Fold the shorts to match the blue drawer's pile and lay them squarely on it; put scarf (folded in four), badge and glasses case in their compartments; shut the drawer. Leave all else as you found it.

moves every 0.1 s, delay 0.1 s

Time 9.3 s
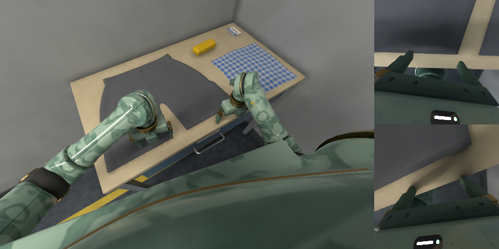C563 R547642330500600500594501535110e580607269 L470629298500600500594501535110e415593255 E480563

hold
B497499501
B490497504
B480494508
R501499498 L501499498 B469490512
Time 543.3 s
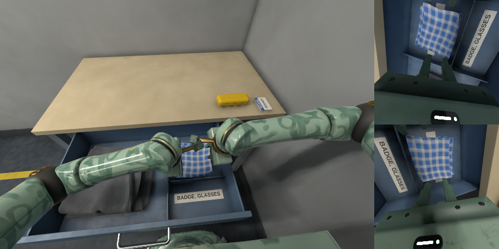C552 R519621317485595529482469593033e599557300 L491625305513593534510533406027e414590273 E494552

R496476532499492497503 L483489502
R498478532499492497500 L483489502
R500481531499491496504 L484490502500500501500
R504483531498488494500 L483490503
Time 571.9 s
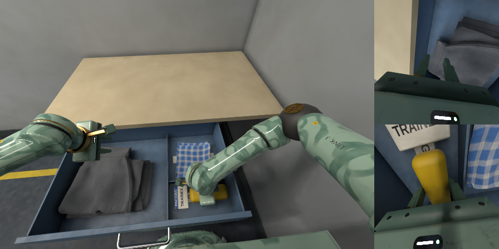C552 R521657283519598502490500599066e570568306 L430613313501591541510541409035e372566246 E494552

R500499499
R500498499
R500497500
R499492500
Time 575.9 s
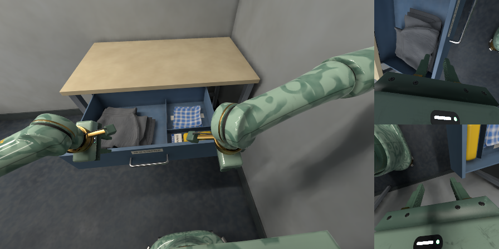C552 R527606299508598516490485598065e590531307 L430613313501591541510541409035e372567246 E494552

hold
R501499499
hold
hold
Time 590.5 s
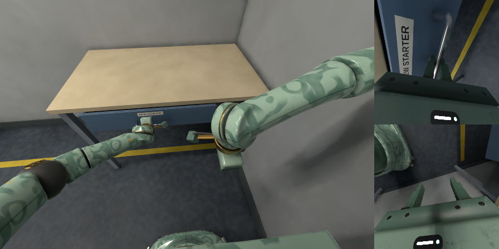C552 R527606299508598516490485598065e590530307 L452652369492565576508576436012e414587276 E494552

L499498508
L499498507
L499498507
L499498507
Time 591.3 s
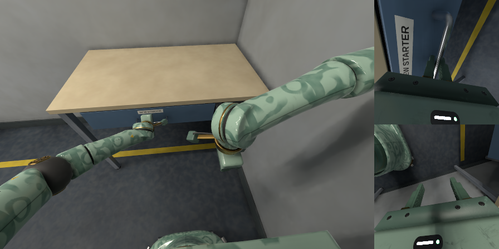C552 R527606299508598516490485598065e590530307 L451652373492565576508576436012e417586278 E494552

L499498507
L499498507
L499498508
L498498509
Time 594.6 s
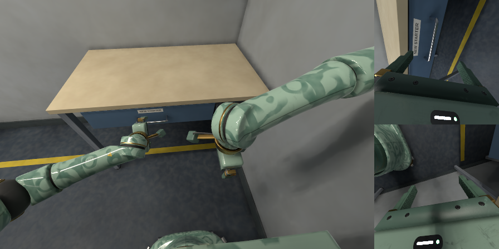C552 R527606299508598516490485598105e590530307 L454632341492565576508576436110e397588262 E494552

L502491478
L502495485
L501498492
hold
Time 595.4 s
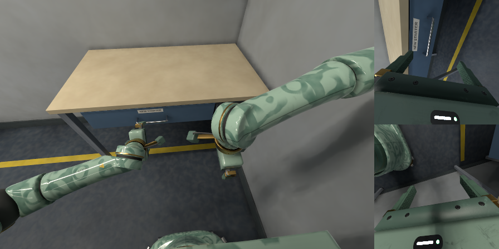C552 R527606299508598516490485598110e590530307 L455630334492565576508576436110e395589259 E494552

hold
hold
hold
hold
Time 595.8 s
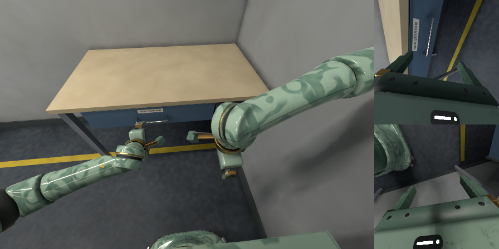C552 R527606299508598516490485598110e590530307 L455630334492565576508576436110e395589259 E494552

done
